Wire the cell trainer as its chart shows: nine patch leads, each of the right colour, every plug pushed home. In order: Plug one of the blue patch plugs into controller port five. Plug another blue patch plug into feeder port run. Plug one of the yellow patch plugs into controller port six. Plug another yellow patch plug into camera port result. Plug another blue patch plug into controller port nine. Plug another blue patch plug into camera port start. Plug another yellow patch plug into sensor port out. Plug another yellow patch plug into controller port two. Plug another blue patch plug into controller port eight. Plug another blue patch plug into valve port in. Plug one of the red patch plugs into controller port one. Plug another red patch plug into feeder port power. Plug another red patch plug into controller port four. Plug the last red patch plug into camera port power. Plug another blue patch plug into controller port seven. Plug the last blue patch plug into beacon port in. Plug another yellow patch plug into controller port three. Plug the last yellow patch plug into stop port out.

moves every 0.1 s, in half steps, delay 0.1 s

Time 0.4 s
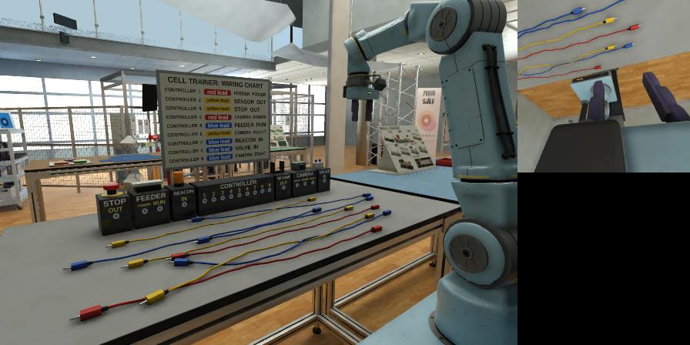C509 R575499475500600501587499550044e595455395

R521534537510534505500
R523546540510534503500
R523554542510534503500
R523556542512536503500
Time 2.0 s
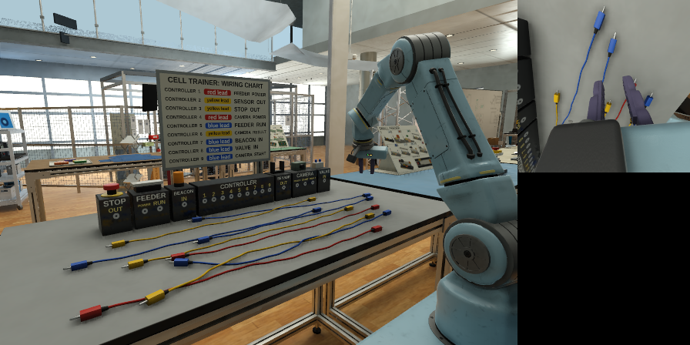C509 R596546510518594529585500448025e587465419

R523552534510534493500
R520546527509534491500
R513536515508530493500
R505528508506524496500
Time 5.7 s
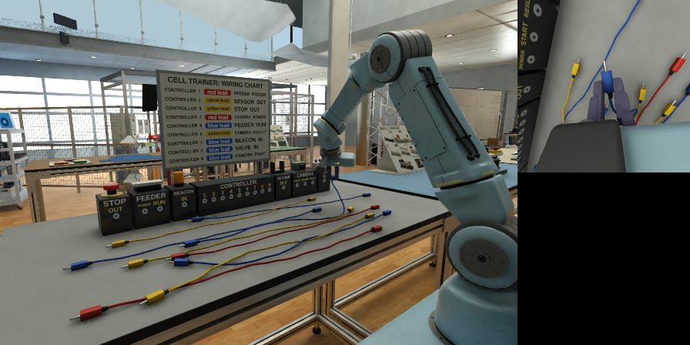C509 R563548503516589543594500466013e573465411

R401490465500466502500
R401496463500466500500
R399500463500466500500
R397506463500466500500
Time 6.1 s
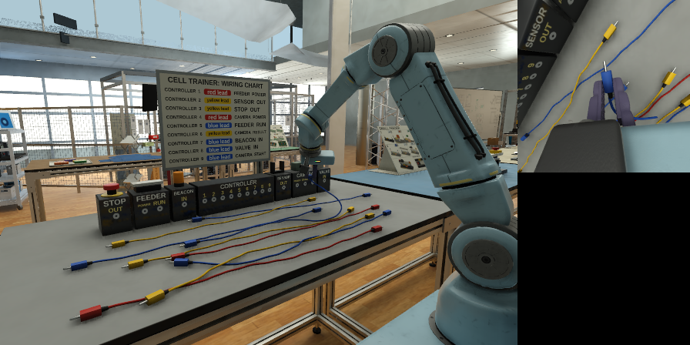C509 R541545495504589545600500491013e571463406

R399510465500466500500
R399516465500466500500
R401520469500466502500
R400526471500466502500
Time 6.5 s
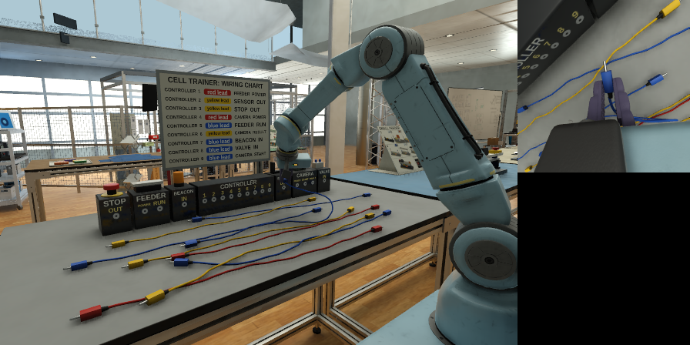C509 R518548487493589545599499517013e565465406

R406534475500468500500
R416536482500466500500
R433534491500468502500
R456528501500474502500
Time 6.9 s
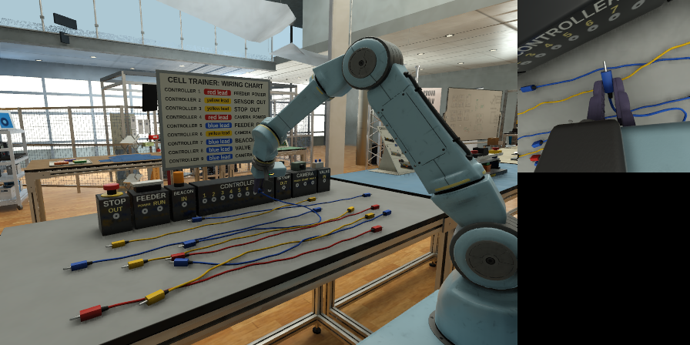C509 R497554482481589541591500542013e558470410

R473522508500480500500
R485512513500490500500
R491504513
R497500508
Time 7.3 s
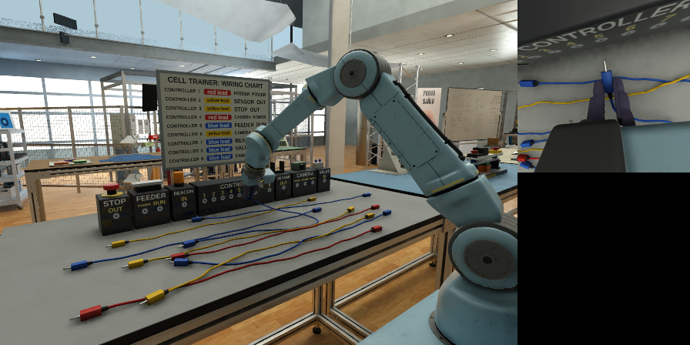C509 R490559483475589538583500555013e555475415

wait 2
R500500500
hold
R498502504
R497502508
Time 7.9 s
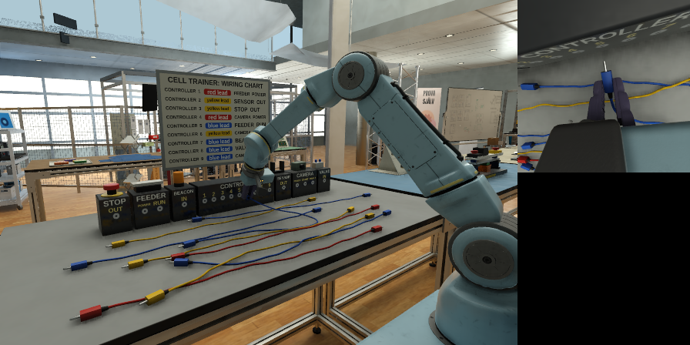C509 R489559484475589538583500555013e555475416

R495502510500498500500
R495500508
R495500508
R495500508
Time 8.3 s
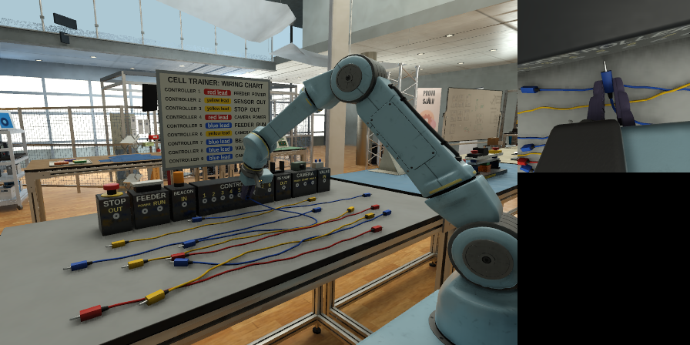C509 R488560486475589538583500556013e554476418

R495500508
R495500508
R495500508
R495500508
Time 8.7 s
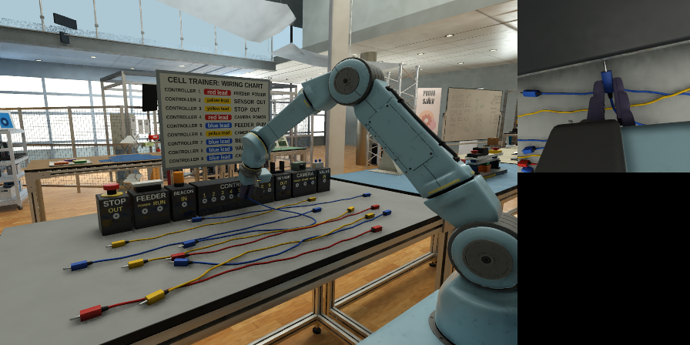C509 R487560488475589538583500556013e554478419

R493498509500500500500
R493498511
R493498511
R493498511
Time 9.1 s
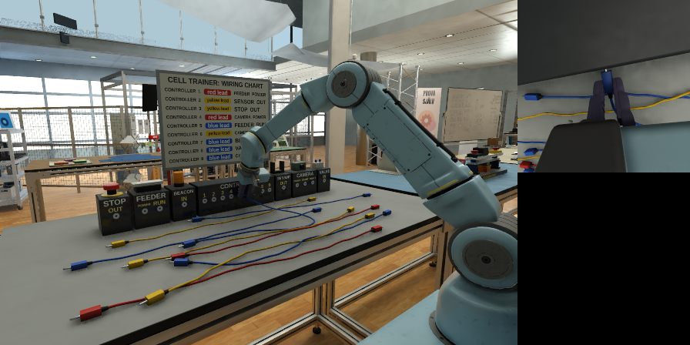C509 R486560490475590537583500556013e553479421

R491498513
R491498515
R491498513
R491498511
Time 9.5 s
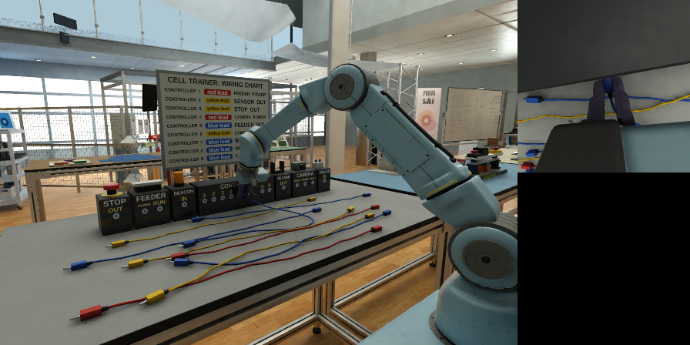C509 R485560491476590537583500555013e552480422

R498502502500500500500
R498500502502498502500
hold
hold
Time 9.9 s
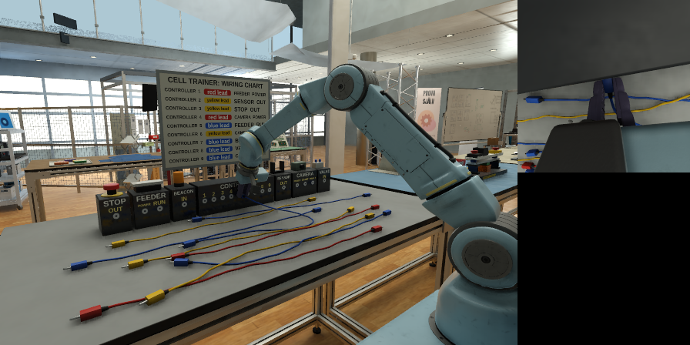C509 R485560491475590537583500556013e552480422

R498500502500500500500
hold
R500500500
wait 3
R500500500500500500515
R500500500500500500508
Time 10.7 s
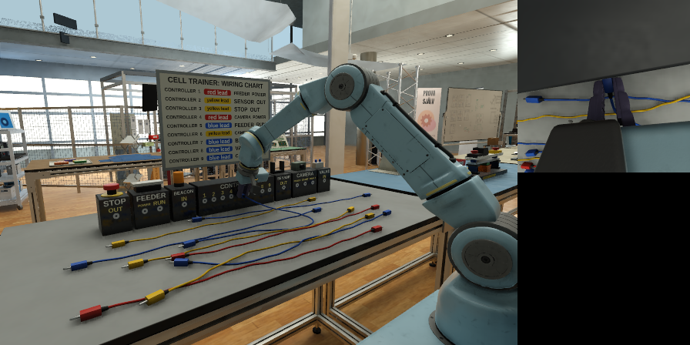C509 R485560491475590537583500556013e552480422

hold
hold
hold
R500498500
R500492496
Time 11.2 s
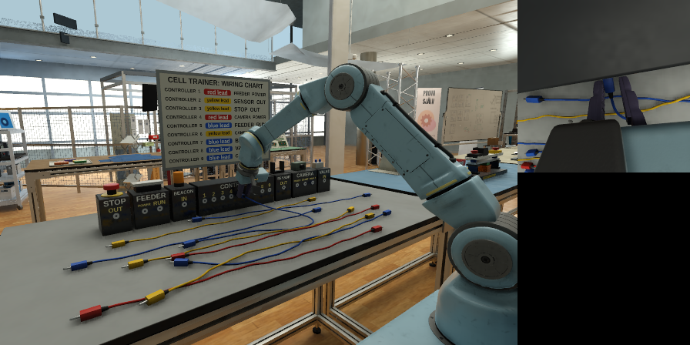C509 R485560491475590537583500556021e552480422

R500480494502500502500
R501470492502500502504
R501466484500494500500
R498466472500486500500
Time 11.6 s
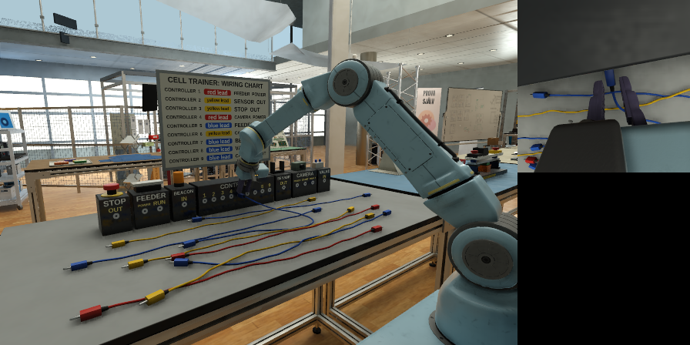C509 R485555489474589537583500556024e553478420

R495470458500478500500
R486478447500470500500
R482486441500464500500
R482490439500464500500
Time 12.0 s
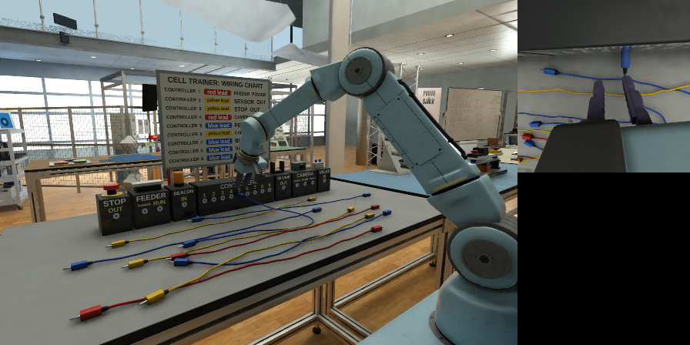C509 R483549480468589532571500571025e558474417

R482492439500464500500
R480494439500462500500
R480496439500462500500
R480500439500464500500
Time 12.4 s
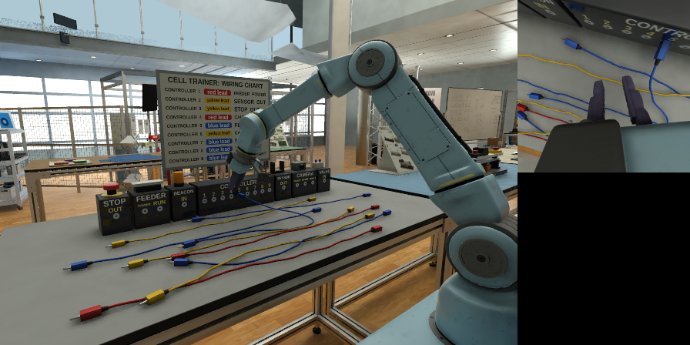C509 R479548466460589522548500588025e563471415

R480500441500464500500
R480500441498462500500
R480502441498464500500
R480504439500464500500
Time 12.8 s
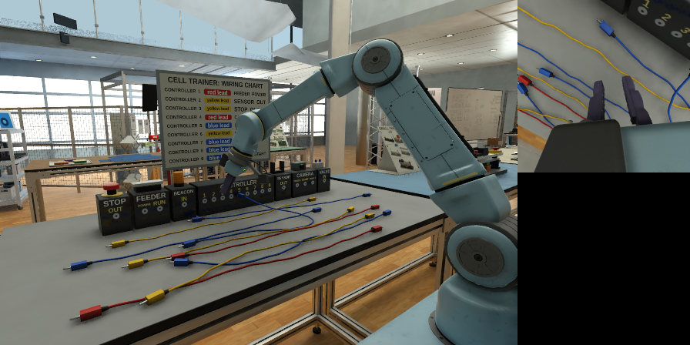C509 R474548453456589509521500598025e565470416

R480506439500464500500
R480506441500464500500
R480508441500462502500
R480508441500464502500
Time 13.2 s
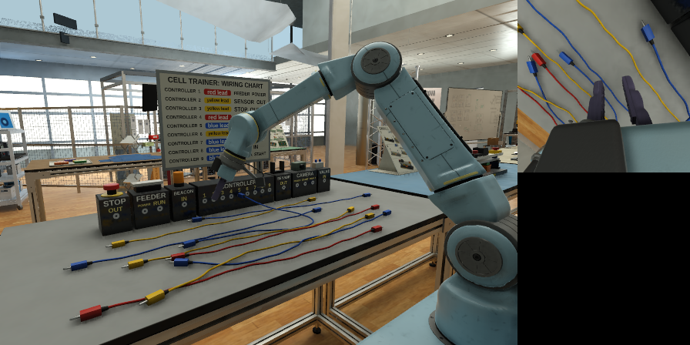C509 R469549440455589497493500600025e564471418

R482512441500464500500
R480514439500462500500
R482518441498464500500
R482524447498464500500
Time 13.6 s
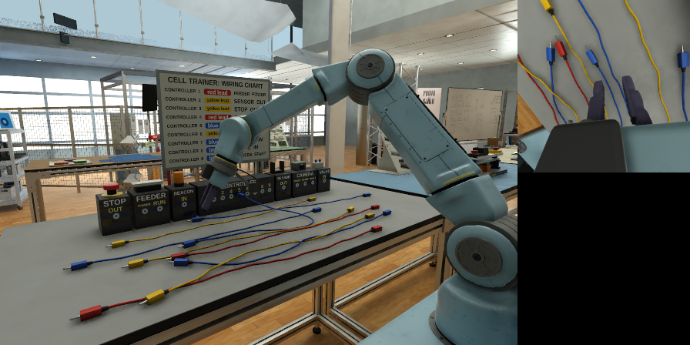C509 R465552427457589485466500594025e562474421

R485528453500464500500
R489530465500464500500
R494526478500468500500
R497522492500476500500
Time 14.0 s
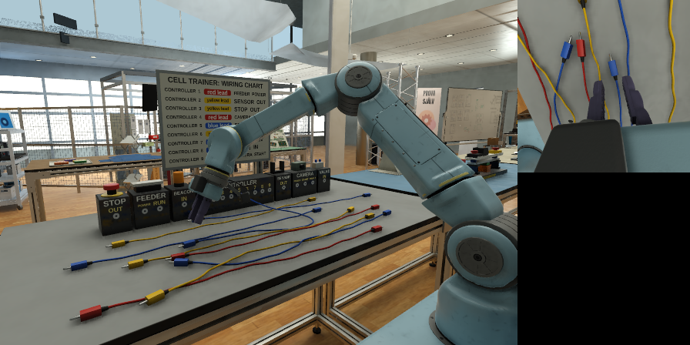C509 R462558417463589473441500581025e557480426

R498516494500486500500
R494512494
R492508495
hold
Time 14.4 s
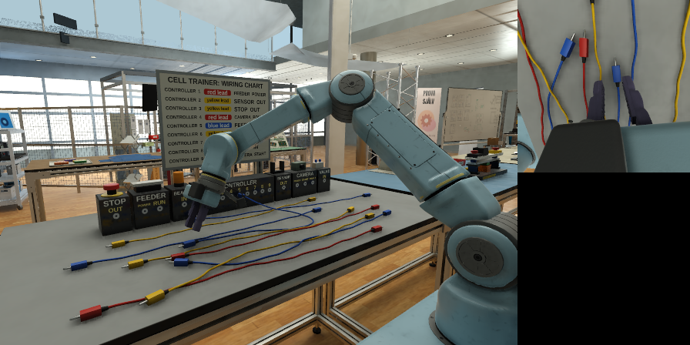C509 R461561416466589470434500575025e554484428

hold
R500500502
R496510504500502500500
R492520507500504500500
R492530505500506500500
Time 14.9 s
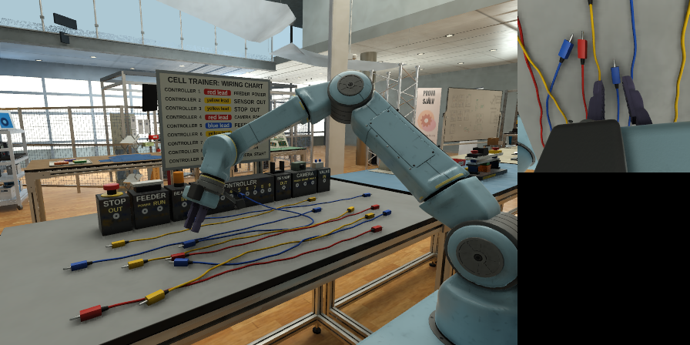C509 R461562416466589471435500576025e553485429

R494536502500506502500
R498534502
R500524502500502500475
R500510502
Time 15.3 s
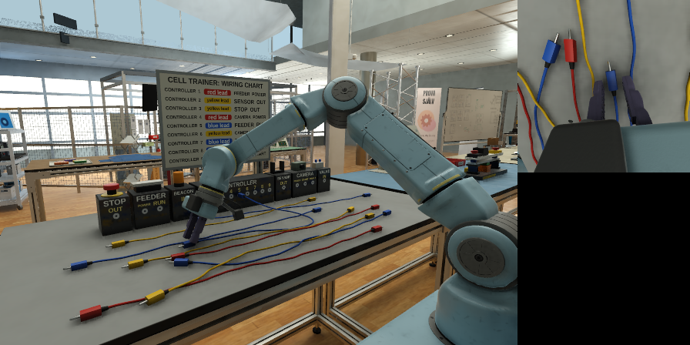C509 R459569417464589472437500578025e551488430

R498502502
hold
hold
hold
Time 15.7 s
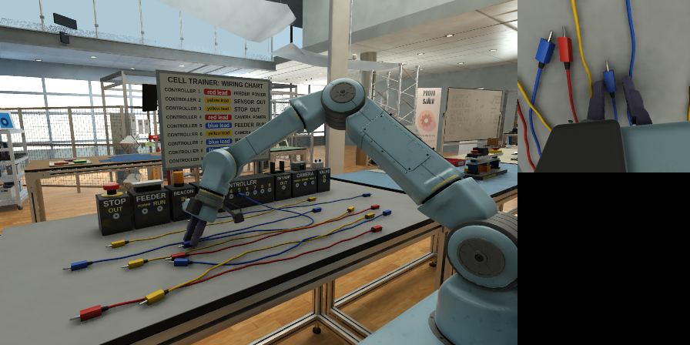C509 R459571417464589472438500578024e550488430

hold
hold
hold
R500494502500508500500
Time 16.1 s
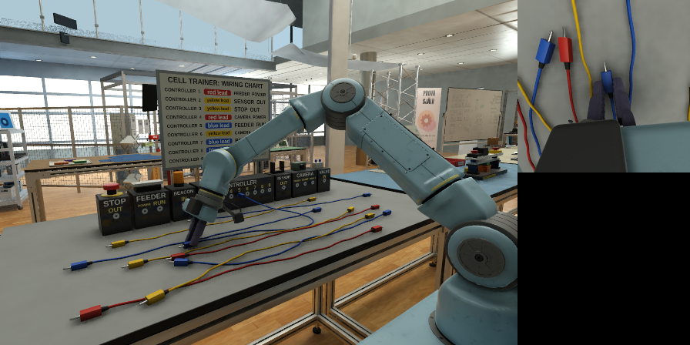C509 R459571417464589472438500578013e550488430

R500488504500516500500
R500480504500524500500
R498472506500532500500
R495464508500536500500
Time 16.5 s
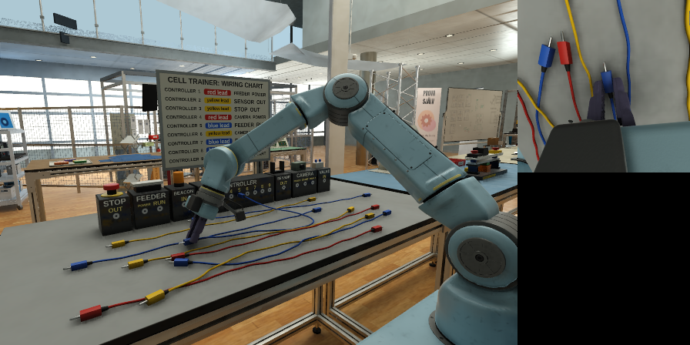C509 R459568418461589476447500585013e551485427

R493462513500536500500
R489462517500536500500
R485462519500536500500
R481464519500536498500
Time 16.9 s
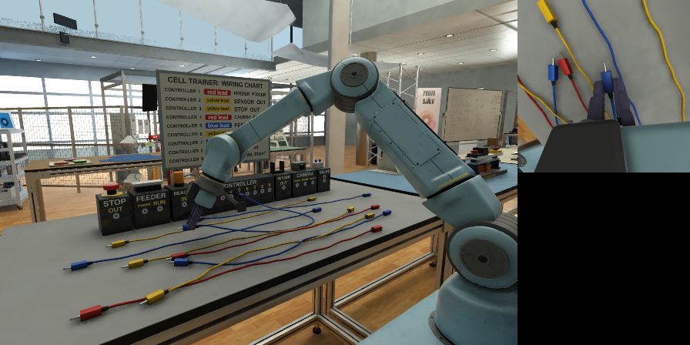C509 R458560421456589487472500596013e552478418

R479468520500534498500
R478470522502534500500
R474474526502536500500
R470480526500536500500
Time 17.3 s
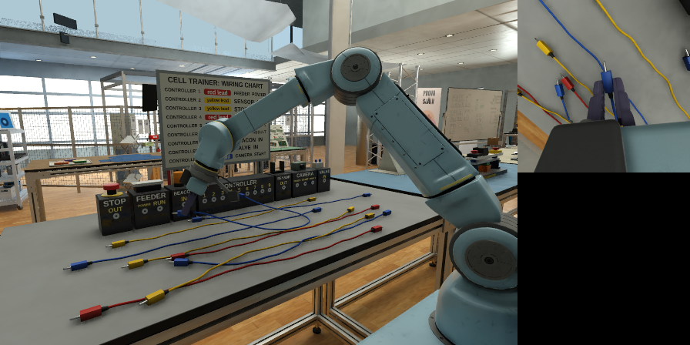C509 R453553426455589500499500600013e550475410

R470486528500536500500
R468492528500536500500
R468500528500536500500
R468508530502536500500
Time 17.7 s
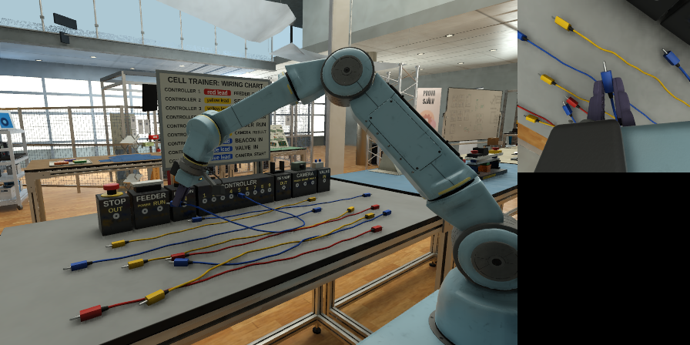C509 R447549432456589512527500596013e543477405

R470512530502534500500
R472518528500534500500
R474522526500536500500
R476524526500536500500
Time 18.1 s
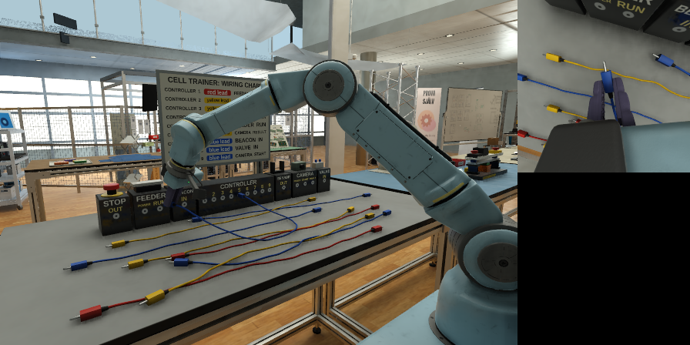C509 R440552438461589524551500586013e534484401

R478526526500536500500
R484526525500536500500
R487522519500534500500
R491516513500528500500
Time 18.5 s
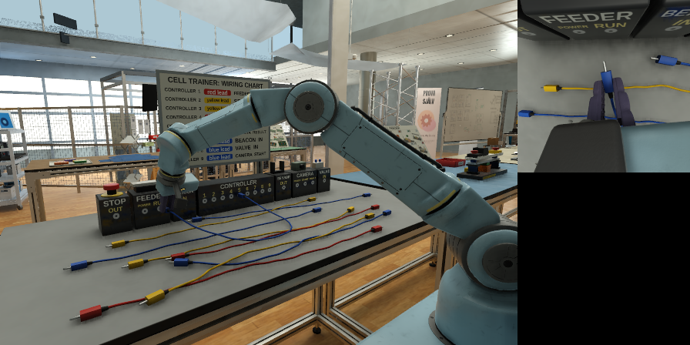C509 R435557444469589533573500568013e525492398

R495512510500520498500
R495506510500510498500
R493502513
R495500510
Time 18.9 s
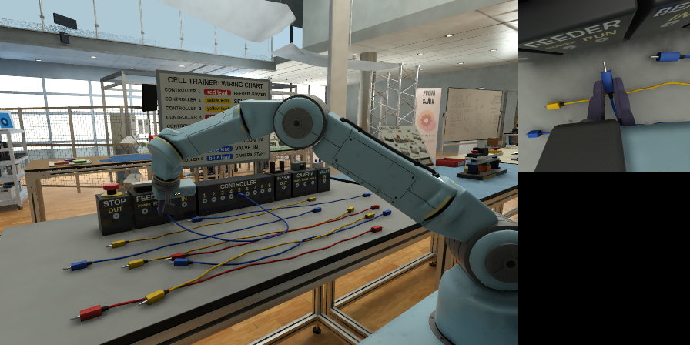C509 R434560447476589538583499556013e520498397

hold
hold
hold
R500498502
R498498506
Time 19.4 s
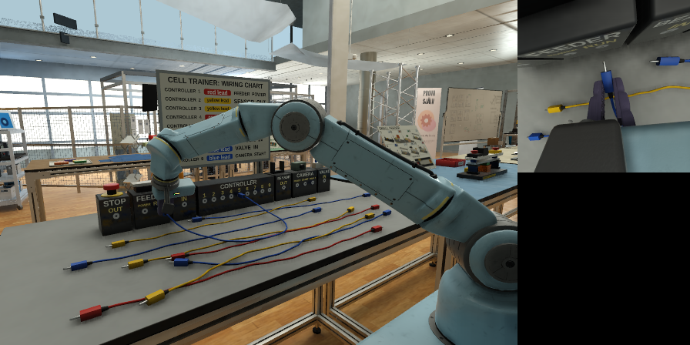C509 R433560448476589538583499556013e520499398

R497498508
R495500508
R494500506
R494500506
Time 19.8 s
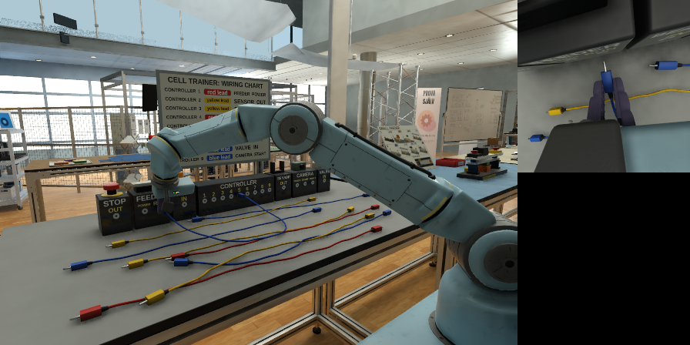C509 R432560449476589538583499556013e519501399

R495500508
R495500508
R495500508
R495498508
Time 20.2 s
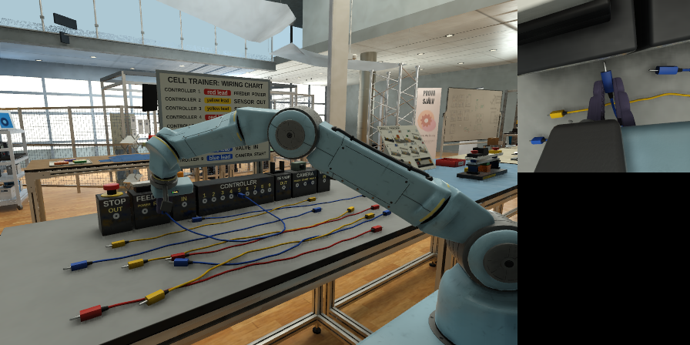C509 R431560451476589538583499556013e518503400

R495500508
R495500508
R493500509
R493500511
